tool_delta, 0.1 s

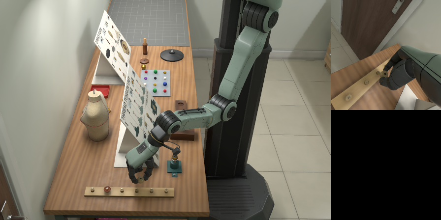R -80 1094 994, 0 100 0, -92 -1 -39, 9, tips 20 36 149, 21 75 150, 8 52 79, -13 50 70. Base. Camera 1163, 1 61 80, 100 -2 0

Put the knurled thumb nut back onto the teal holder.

R488467487501500482491t501512496i502488497m500501497r500501497 B500500500
